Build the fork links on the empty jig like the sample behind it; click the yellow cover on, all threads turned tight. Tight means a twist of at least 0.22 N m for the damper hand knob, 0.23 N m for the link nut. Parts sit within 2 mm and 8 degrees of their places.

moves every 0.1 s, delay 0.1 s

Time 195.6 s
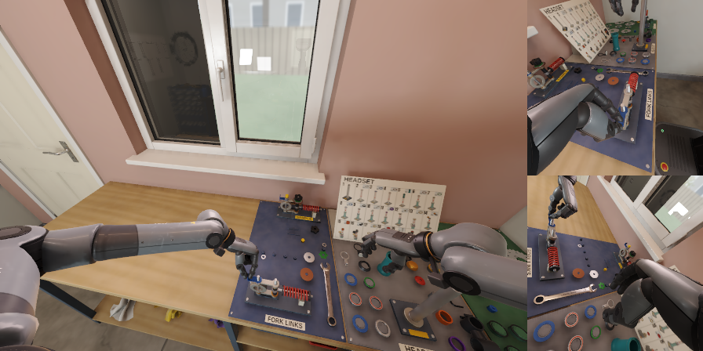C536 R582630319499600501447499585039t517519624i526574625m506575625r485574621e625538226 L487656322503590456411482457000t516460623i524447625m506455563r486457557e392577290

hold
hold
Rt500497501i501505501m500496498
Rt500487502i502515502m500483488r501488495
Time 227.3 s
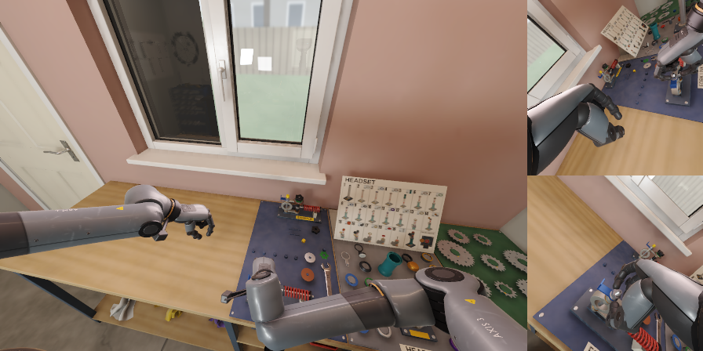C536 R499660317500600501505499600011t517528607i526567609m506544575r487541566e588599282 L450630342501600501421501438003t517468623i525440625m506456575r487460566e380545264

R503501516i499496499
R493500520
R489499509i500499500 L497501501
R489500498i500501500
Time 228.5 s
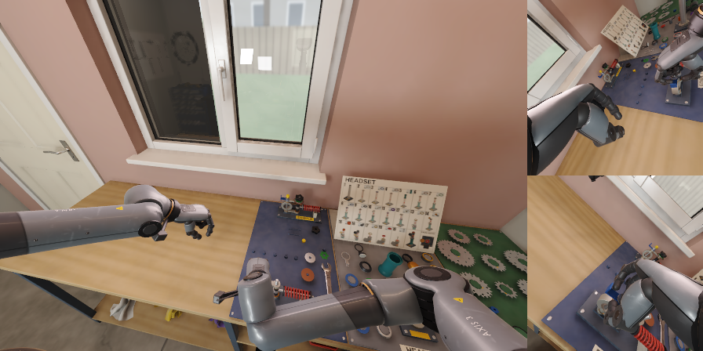C536 R494660316500600501505499600010t520528607i526565609m506544575r487541566e584601283 L449630342500600501421501438003t517468623i525440625m506456575r487460566e379545264

R513501504
R517502504i500498500
R519502499e514494496
R513501503i500496500e508494500 L505499499
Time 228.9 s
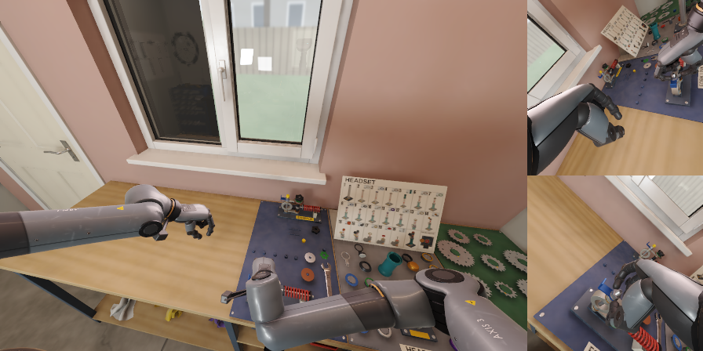C536 R500660317500600501505499600011t517528607i526568609m506544575r487541566e590599281 L450630342501600501421501438003t517468623i525440625m506456575r487460566e380545264

R504501516e499495504 L503499498
R494500520
R488500509i500501500 L496501500
R488500498i500501500
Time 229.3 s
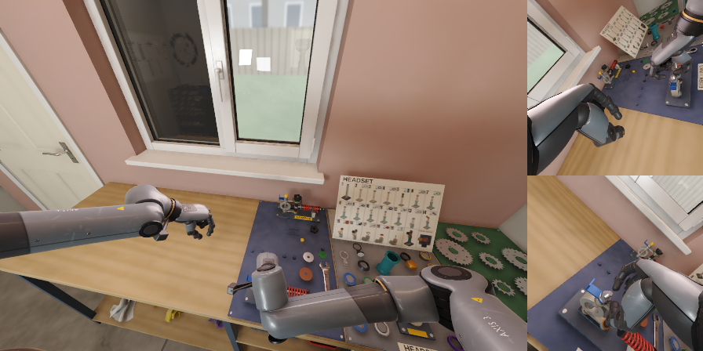C536 R499660323500600501505499600010t516527607i525564609m506544575r487541566e587598283 L450630342500600501421501438003t517468623i525440625m506456575r487460566e378546265

R486500495
R483500497t506500501 L499499500
R481500501
R487501498t506501500
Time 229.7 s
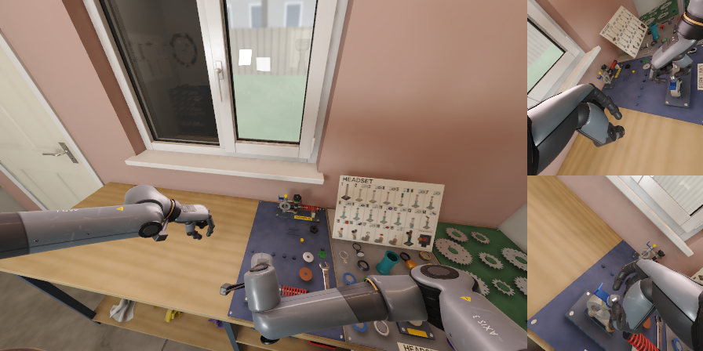C535 R495660321499600501505500600011t514527608i526565609m506544575r487541566e582599285 L449629342500600501421500438003t517468623i525440625m506456575r487460566e377545265

R497501484e500502499
R507500479t500501499 L503500500
R512500489t498500500
R513501500t498500500
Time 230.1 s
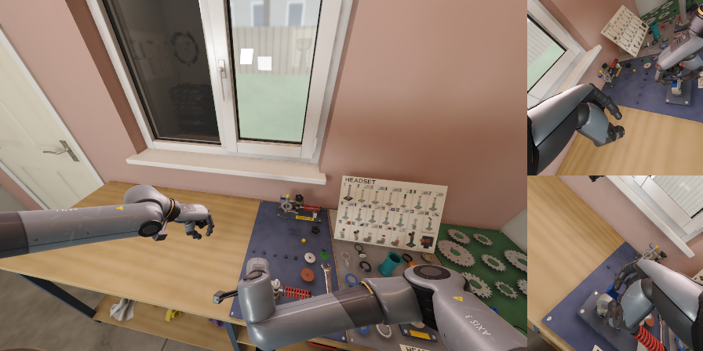C536 R494660316500600501505499600010t519528608i526565609m506544575r487541566e584600283 L450630342500600501421501438003t517468623i525440625m506456575r487460566e379545264

R513501504 L500500501
R517502504
R520502499
R514501503i500497499
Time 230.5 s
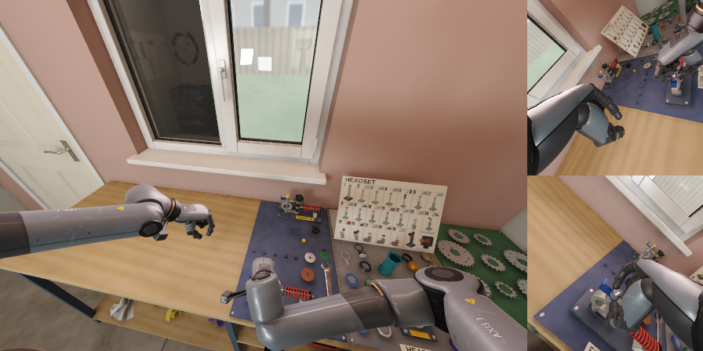C536 R499660317500600501505499600011t518528608i526567610m506544575r487541566e588599282 L450630342501600501421501438003t517468623i525440625m506456575r487460566e380545264

R504501516i500496499
R494500519e492496507
R489500508i500499500e491498507 L496501500
R488500498i500501500
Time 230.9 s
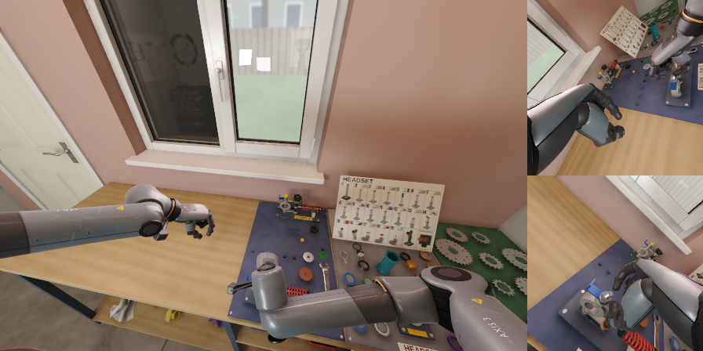C536 R500660323500600501505499600010t518528608i526564609m506544575r487541566e587598283 L449629342500600501421501438003t517468623i525440625m506456575r487460566e378546265

R486499496
R483499497
R481500501t506502499
R486500497t507502499 L496502501
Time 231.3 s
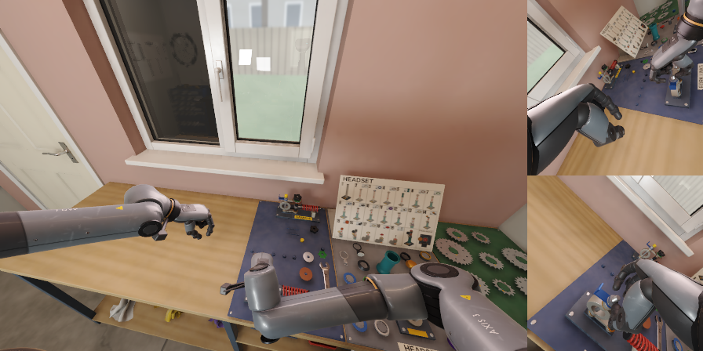C535 R494660321499600500505500600012t514526609i526565609m506544575r487541566e581599286 L449629342500600501421500438003t517468623i525440625m506456575r487460566e377545265

R497501484
R506500480t500501500
R512501490t498500500 L504498499
R512501502e508494499
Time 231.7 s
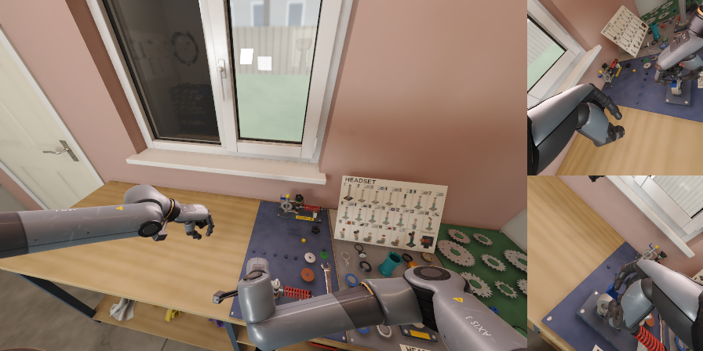C536 R494660316500600501505499600010t519528608i526565609m506544574r487541566e583600283 L450630342500600501421501438003t517468623i525440625m506456575r487460566e379545264

R508501510 L501500501
R507502511
R507502507
hold
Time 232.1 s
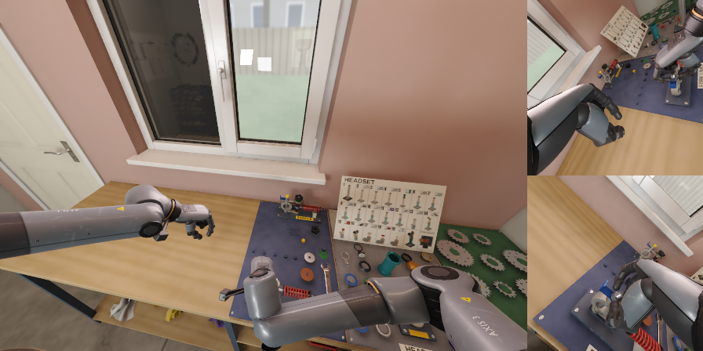C536 R497660319500600501505499600010t517528608i526565609m506544575r487541566e586599283 L450630342500600501421501438003t517468623i525440625m506456575r487460566e379546264

hold
R498499499 L499499499
hold
hold
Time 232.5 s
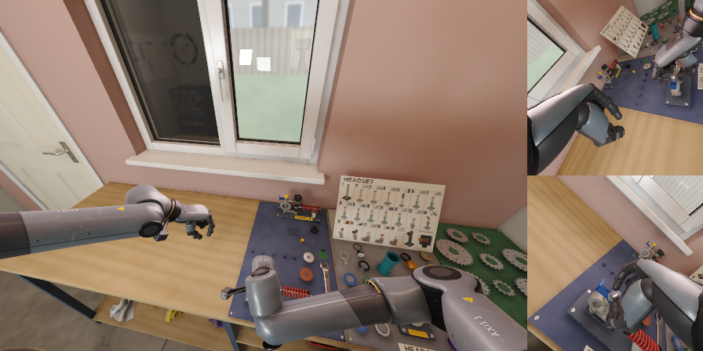C536 R497660319500600501505499600010t517528608i526565609m506544575r487541566e585599284 L450630342500600501421501438003t517468623i525440625m506456575r487460566e378546265

hold
R502500500
R503500500
R505500496
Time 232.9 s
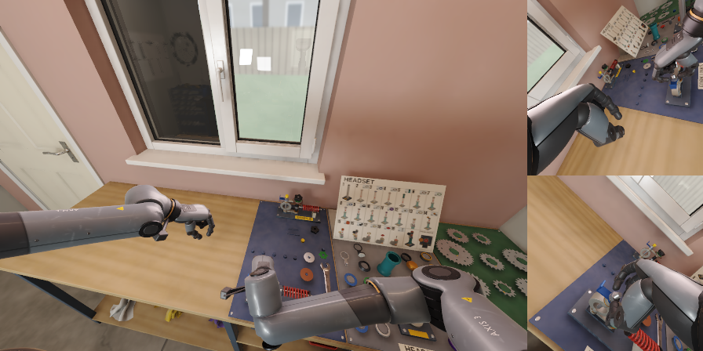C536 R497660319500600501505499600010t517528608i526565609m506544575r487541566e585599283 L450630342500600501421501438003t517468623i525440625m506456575r487460566e378546264

R507500493
R509500493
R511501496
R505501509i500497499
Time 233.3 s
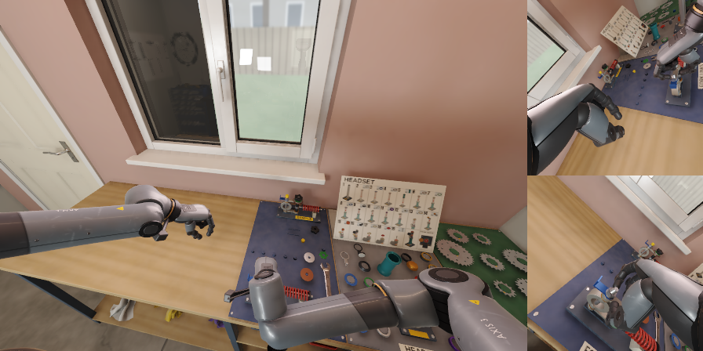C536 R500660317500600501505499600011t517528608i526567610m506544575r487541566e588599282 L450630342500600501421501438003t517468623i525440625m506456575r487460566e379546264

R498501522e495495507
R492500516i500499500
R490500503
R487499495
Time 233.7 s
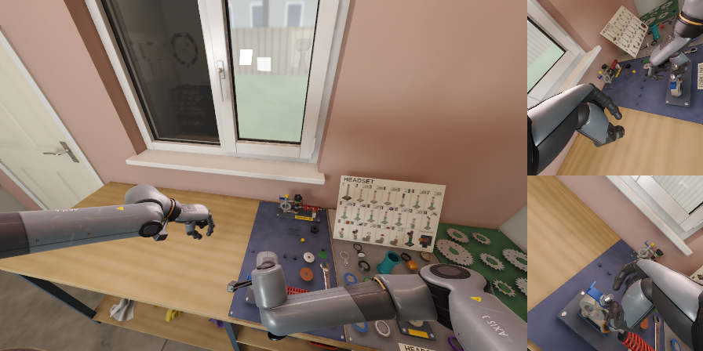C536 R500660323500600501505499600010t516528608i526565609m506544575r487541566e587597283 L450630342500600501421501438003t517468623i525440625m506456575r487460566e378545264

R484499495t504500500
R482499497
R480499498t508500501 L496501500
R484499488t510500500
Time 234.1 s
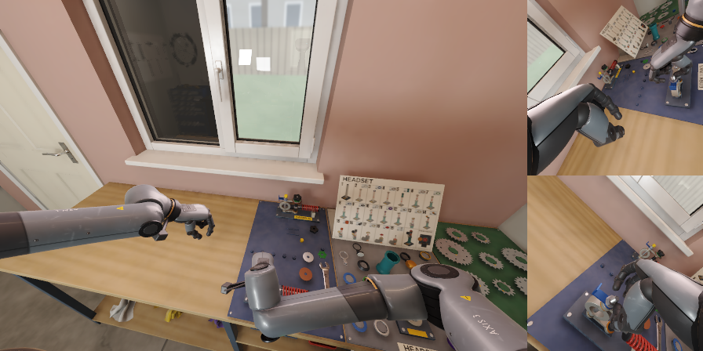C536 R496660322500600501505499600010t510528607i526565609m506544575r487541566e583599285 L449629342500600501421500438003t517468623i525440625m506456575r487460566e377545265

R489500477t512501500e498504498
R500501484t509501499 L495501500
R509501497t501500500 L499500499
R515502503t498500500 L504499500
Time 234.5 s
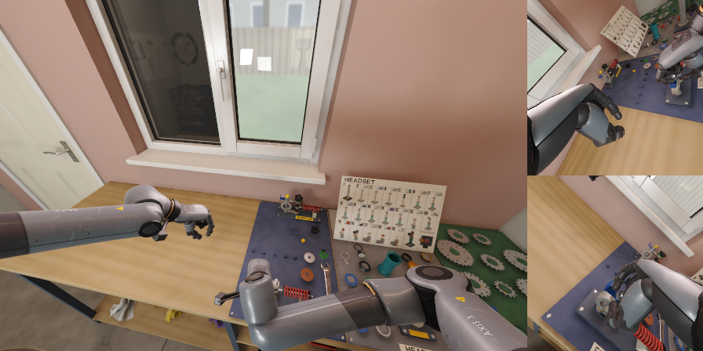C536 R495660316500600501505499600010t519528607i526565609m506544574r487541566e584600284 L450630342500600501421501438003t517468623i525440625m506456575r487460566e379545264

R517502503 L505499501
R519502501 L503500501
R520503500
R518503511i500496498
